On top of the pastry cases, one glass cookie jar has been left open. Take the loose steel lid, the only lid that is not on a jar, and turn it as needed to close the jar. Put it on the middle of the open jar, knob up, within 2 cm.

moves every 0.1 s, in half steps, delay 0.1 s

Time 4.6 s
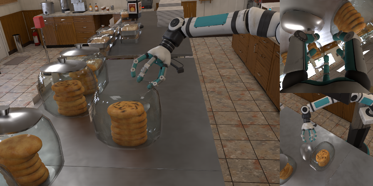C526 R492598473439570462444429457068t500457647i540487647m524534647r476534646l460487647e608550431

R462528505533488498500
R465530503531490494500
R469530501533490494500
R472530499532490492500
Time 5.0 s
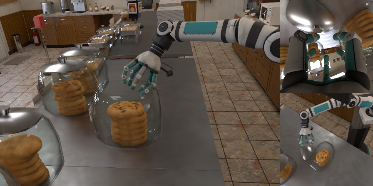C526 R484605475444579475447443437068t500457647i540487647m524534647r476534646l460487647e601558430

R478528498529490491500
R484526495525492491500
R492514498516494496500
R499502498506498499500
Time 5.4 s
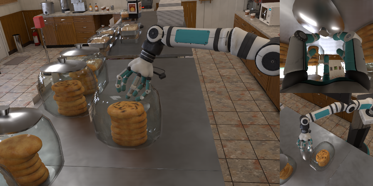C526 R480611475450586485449457426068t500457647i540487647m524534647r476534646l460487647e596565428

hold
hold
hold
hold
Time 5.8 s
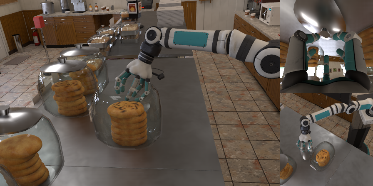C526 R480611475450586486449458425068t500457647i540487647m524534647r476534646l460487647e596566428

R507498496
R509496495
hold
hold
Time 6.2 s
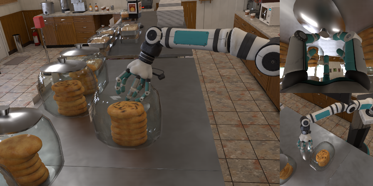C526 R481611475450586486449458425068t500457647i540487647m524534647r476534646l460487647e597563427

hold
Rt500501500i499500500m500499500l501500500
R504500500t500504500i496501500m498496500r502497500l504501500
R504504500t500508500i493502500m496494500r504494500l507502500
R505508502t500510500i490503500m494492500r506491500l510503500
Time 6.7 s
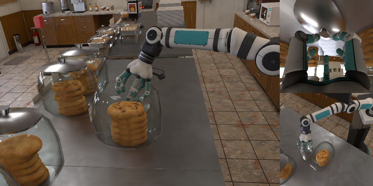C526 R480612475450586486449458425059t500463647i536488647m522530647r478531647l464488647e597564427

R505510502t500505500i495502500m497496500r503496500l505502500
R504510500t500505500i495502500m497496500r503496500l505502500
R504508500t500504498i495502498m497496498r503496498l505502498
R504506500t500501500i499500500m499500500r500499500l501500500
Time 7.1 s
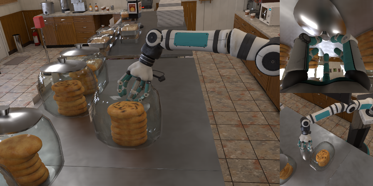C526 R481614475450586486449458425045t500470646i529491646m518525646r482525646l471491646e597564427

R505508502t500501500i498500500m499499500r501499500l502500500
R505508502t500505498i492503497m495493497r505493497l508503497
R504508500t500499500i501500500m501500500r500501500l499500500
R504508500t500500501i499500500m500499500r501500500l501501500
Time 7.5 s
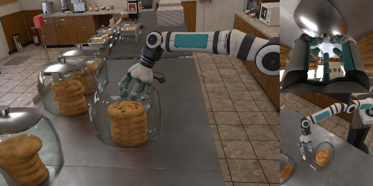C526 R481616476450586486449458425038t500472645i525492645m516521645r484522645l475492645e597564428

R505508497t500504499i494502498m496495498r503495498l506502498
R505508497t500511496i486505494m491488494r508488494l514505494
R504508498t500499500i503499501m501502501r499502501l497499501
R504510500t500495502
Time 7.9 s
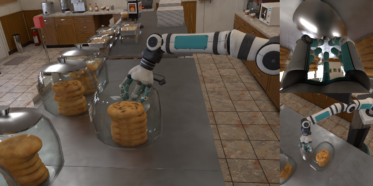C526 R481618476450586486449458425026t500477644i519494642m512516642r488516642l481494642e597563428

R504510500t500493503
R504508498
R504508498
R504508498
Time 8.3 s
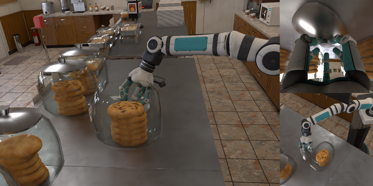C526 R481621476450586486449458425043t500470646i528491646m517524646r483524646l472491646e597564428

R504508498
R504510498
R504510498
R504496498t500497501
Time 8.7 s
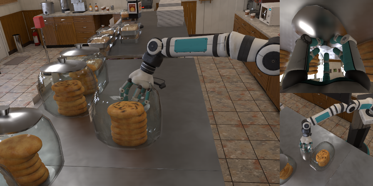C526 R481622476450586486449458425041t500473645i528492646m517524646r483524646l471491646e597564428

Ri500499501
Rt500496502
Rt500498501
hold
Rt500498501
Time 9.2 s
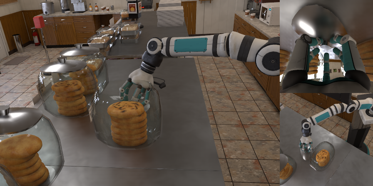C526 R481621476450586486449458425043t500471647i528491647m517524646r483524646l471491646e597564428

Rt500501501i498501500m499499501r500499501l501500501
Rt500505500i495502499m498497500r502497500l504501500
Rt500505500i495502500m497496500r502496500
Rt500506500i495501500m497496500r503496500l505502500
R504500498t500505500i496501500m497496500r502496500l505501500
R504502498t500505500i495501500m497496500r503496500l505501500
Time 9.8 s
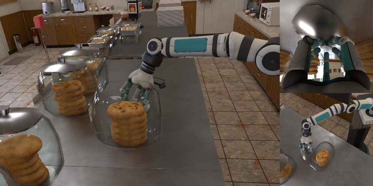C526 R481622476451586486449458425032t500478647i523493647m514520647r485520647l476492647e597564428

R504502498t500500499i495502500m497496500r503496500l505502500
R504502498t500498500i495502500m497496500r503496500l505502500
R504502498i499500500m497496500r503496500l505502500
Rr503496500l505502500
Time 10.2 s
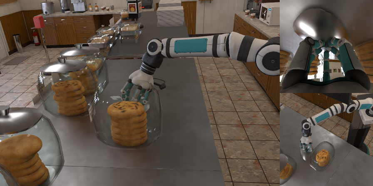C526 R481623476450586486449458425024t500479646i519494647m511516647r488516647l482494647e597564428

Rm500499500r500499500l505502500
Rt500503499i492503497m496493496r504495497l507502497
Rt500510495i482506490m489485489r510486490l516505489
Rt500516491i474509483m484478482r515479483l524508482
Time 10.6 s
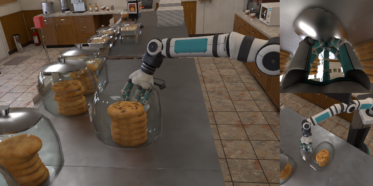C526 R481623476450586486449458425022t500480646i518494647m511515647r489515647l484495647e597564428

Rt500516491i474509482m484478482r515479483l525508481
Rl525509482
hold
R504496498
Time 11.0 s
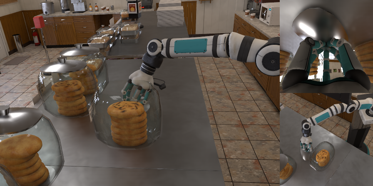C526 R481623476451586486449458425018t500482645i517494646m509514646r490513645l485495646e597564428

R504480498500502500500m485478482
R503458496501508502500
R503436496501518502500
R507424496500528500500
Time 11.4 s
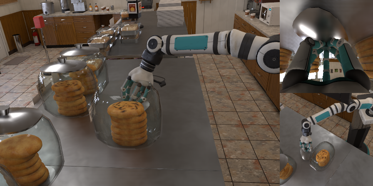C526 R481616476450586489444458428018t500482645i517494646m510514646r490513645l485495646e598559426

R507420496500532500500
R506420494500532500500
R506420494500532500500i474509482r514481485l524510483
R507418496500534500500
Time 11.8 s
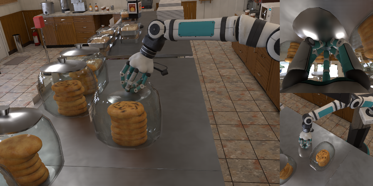C526 R482599476449586501429458444018t500482645i517494646m510514646r490513645l485495646e601550421

R509414495500534500500
R512410493500532500500
R515410490500532500500
R516410484500532500500
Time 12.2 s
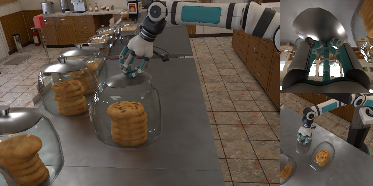C526 R484579475451586515416458465018t500482645i517494646m510514646r490513645l485495646e602545417

R518414474502530499500
R519424467502528499500
R515448460500522500500
R510468460501516502500
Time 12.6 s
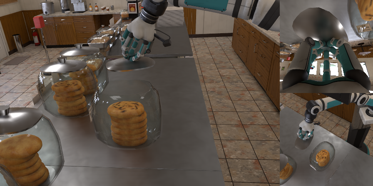C526 R486566468455586524411459481018t500482645i517494646m510514646r490513645l485495646e604540411

R507486476
R507492492500502500500
R505498502m486477482l523511483
hold
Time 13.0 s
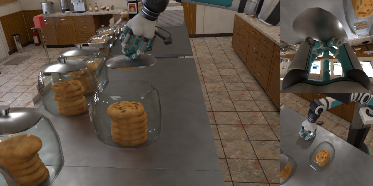C526 R487565466455586526411459483018t500482645i517494646m510514646r490513645l485495646e605538409

hold
hold
R505494497
R505494497
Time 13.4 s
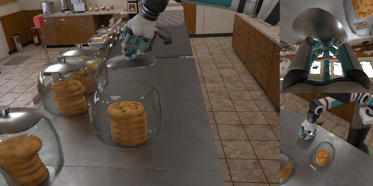C526 R487564466455586525411458483018t500482645i517494646m510513646r491514645l485495646e605537409

hold
hold
R504496495
R504494473500506500500i473510481m485478482r513481486l523510484
R504492445500514500500
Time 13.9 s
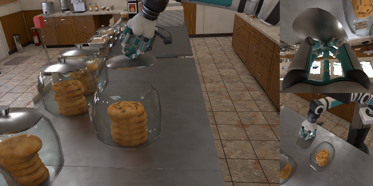C526 R487564464456586526410459484018t500482645i517494646m510513646r491514645l485495646e605536408

R501496418499520498500
R496502404499522498500
R489510399499520498500
R485514401501518497500
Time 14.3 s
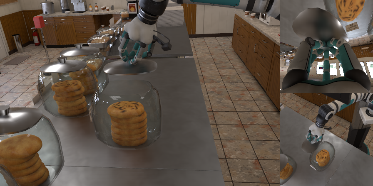C526 R485565443462586533409460499018t500482645i517494646m510514646r490514645l485495646e606532398

R486512415500514496500
R488510427499512498500
R492506447498508501500
R498502462500504500500
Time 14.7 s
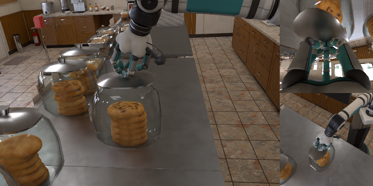C526 R482568430465587535408461506018t500482645i517494646m510514646r490514645l485495646e603534392

R501500481
R502498492
hold
hold
hold
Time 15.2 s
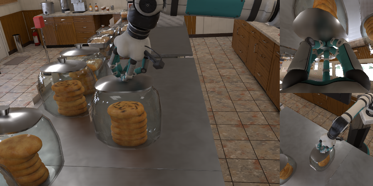C526 R482568427466587535408461507018t500482645i517494646m510514646r490514645l485495646e602534391

hold
R505498502
Rt500515491i473510480m485478482r512481486l522510484
hold
R504498500
hold
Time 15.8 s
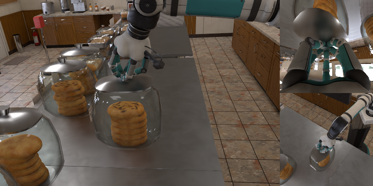C526 R482569427466587535408461507018t500482645i517494646m510514646r490513645l485495646e602534391

hold
R504498500
R504502500503498501500
R506506499503496501500
R505506497503496501500
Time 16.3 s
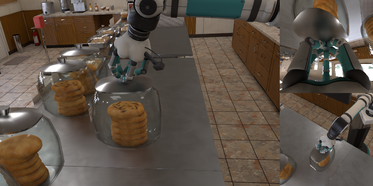C526 R482570427465587536408461505018t500482645i517494646m510514646r490513645l485495646e603533391

R505506497
R504506498500498500500
R504508500500498500500
R504508500
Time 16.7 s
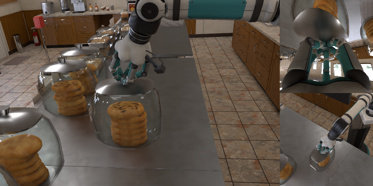C526 R482572427464586536408461503018t500482645i517495646m509514646r489513645l484495646e604533390

R504510500
R504512500
R503496501
hold
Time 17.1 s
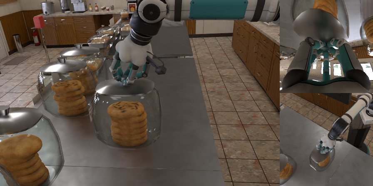C526 R482572427464586536408461503019t500483644i516495645m508514646r489514646l484495646e604532390

hold
R504498500
hold
hold
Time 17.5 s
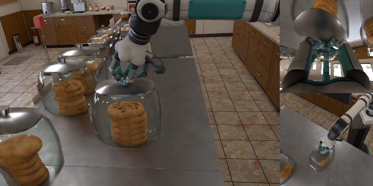C526 R482572427465586536408461503018t500483644i516495645m509514646r489514645l484495646e604533390

Rt500507496i486505492m493487492r508490494l512506493
Rt500501500i499500500m500499500r500499500l501500500
R504496500t500499500i501500500m500501500r500501500l499500500
R504494500
R504492500t500499499i501500499m500500499r500500499l500500499
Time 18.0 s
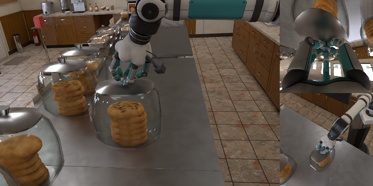C526 R482571427465586536408461503023t500481645i518494646m510516647r488515646l482494647e604533390

R504488500m500500499r499500499l499500499
R504484500t500495500i505498500m503503499r497504500l495499499
R504482500t500490502i509497501m508509500r494508501l489497500
R504480500i509497501m507508500r495508501l490497500
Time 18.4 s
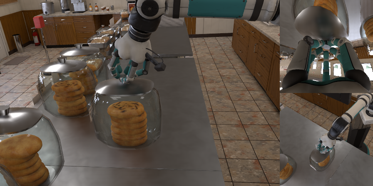C526 R482569427465586536408461503031t500476645i522493646m512519646r486518646l478493646e603533391

R504476498501498502500t500497502i503499501m503503501r498503501l497498501
R509470495505496504500t500497500i503499500m502502500r498503500l497499500
R518462490508494511500t500494500i506498500m504504500r497505500l495498500
R534458484511492517500t500491500i509497500m506507500r495508500l492497500
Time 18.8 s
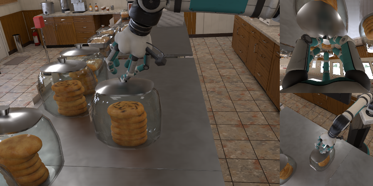C526 R483562426459583538410456499047t500468646i529491646m518525646r482525646l470491646e607529390

R549458478513490520500t500489500i511496500m507509500r494510500l490496500
R565466474513488520500t500490500i510496500m506508500r494509500l490497500
R573476472513488520500t500494500l493498500
R573482472513490520500i504499500
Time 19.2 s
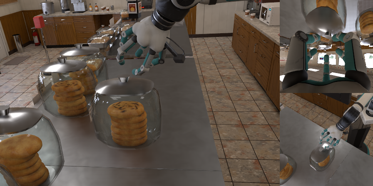C526 R496555421443571542419443486068t500457646i540487646m524534646r476534646l460487647e630515385

R569486472512490518500
R558488477510492515500
R546490484508494511500
R527494492504496507500
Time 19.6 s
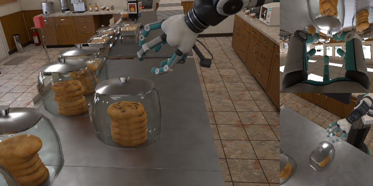C526 R506553417434562543426437478070t500457647i541487646m525534646r475535646l460487647e648508383

R510498497501498502500
hold
hold
R501498502
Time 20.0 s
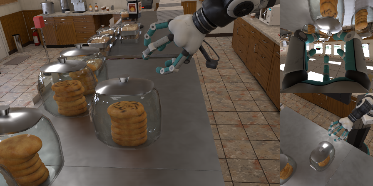C526 R507553416434561543426436477070t500457647i541487646m525534646r475535646l459487647e650508383

hold
hold
R502498504
hold
hold
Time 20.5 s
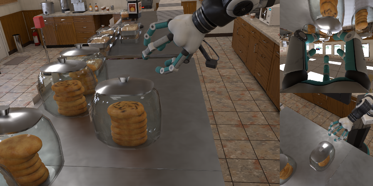C526 R507553417434561543426436477070t500457647i541487646m525534646r475535646l459487647e650508383

hold
hold
hold
hold
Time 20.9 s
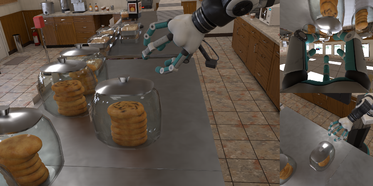C526 R507553417434561543426436477070t500457647i541487646m525534646r475535646l459487647e650508383

hold
hold
hold
hold
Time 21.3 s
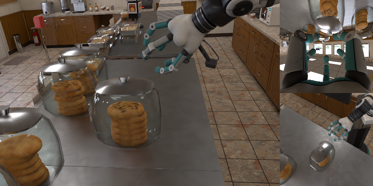C526 R507553417434561543426436477070t500457647i541487646m525534646r475535646l459487647e650508383

done
